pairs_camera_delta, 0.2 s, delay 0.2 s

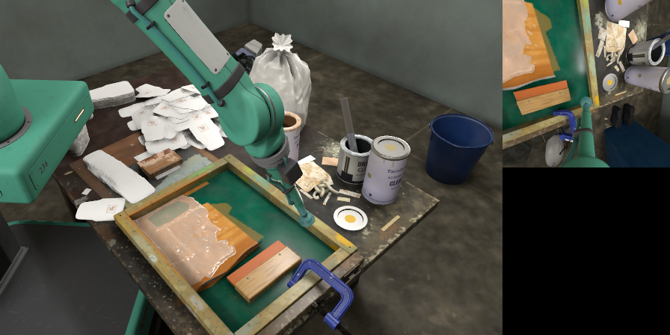R 116 109 869, 38 63 68, 68 -68 25, 40. Camera 742, -1 -77 -64

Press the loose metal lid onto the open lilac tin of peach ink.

position x=+51 y=-21 z=+36 rotation rx=-2.2 ry=-2.8 rz=+3.9
